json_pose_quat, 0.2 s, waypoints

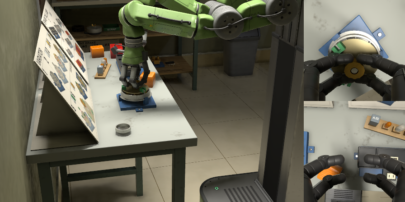R 534 -117 126, 34 3 -94, 8 -100 0, 30, tips 18 -23 131, 18 23 131, -18 23 131, -18 -23 131. L 556 115 60, 0 0 -100, -64 -77 0, 3, tips 18 10 129, 18 -9 129, -18 -5 128, -18 6 128. Base. Camera 748 1464 605, -17 -90 -40, -98 19 -1
{"right": {"position": [0.534, -0.117, 0.126], "rotation": [0.009, -0.984, -0.038, -0.171], "gripper": 0.030, "thumb": [0.018, -0.023, 0.131], "index": [0.018, 0.023, 0.131], "middle": [-0.018, 0.023, 0.131], "ring": [-0.018, -0.023, 0.131]}, "left": {"position": [0.556, 0.115, 0.060], "rotation": [0.002, 0.940, -0.341, -0.001], "gripper": 0.003, "thumb": [0.018, 0.010, 0.129], "index": [0.018, -0.009, 0.129], "middle": [-0.018, -0.005, 0.128], "ring": [-0.018, 0.006, 0.128]}, "base": [0.000, 0.000, 0.000]}

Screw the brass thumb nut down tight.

{"right": {"position": [0.533, -0.117, 0.127], "rotation": [0.009, -0.984, -0.038, -0.172]}, "left": {"position": [0.557, 0.114, 0.062], "rotation": [0.001, 0.941, -0.340, -0.002], "gripper": 0.000, "thumb": [0.018, 0.013, 0.129], "index": [0.018, -0.010, 0.127], "middle": [-0.018, -0.010, 0.127], "ring": [-0.018, 0.010, 0.127]}, "base": [0.000, 0.000, 0.001]}
